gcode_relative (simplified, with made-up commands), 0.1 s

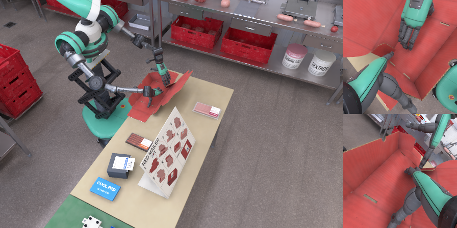R 577 -85 795, -1 2 -100, -6 100 2, 96, tips 15 -37 105, 21 130 107, 4 134 106, -13 131 104, -31 124 85. L 522 97 862, -43 15 -89, -84 30 45, 96, tips 22 31 114, 27 -144 97, 5 -154 101, -18 -145 98, -38 -123 85. Base. Camera 1221 -1162 2119, -27 59 -77, 90 43 1

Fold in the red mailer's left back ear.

T1 G91 G1 X0.3 Y-0.2 Z-0.5
T1 M100 (middle) -0.1 -1.1 0.6
T2 G91 G1 X-2.4 Y21.3 Z4.2 A-0.3 B-0.3 C-3.4 S96.0
T2 M100 (middle) -0.1 -1.0 -1.4
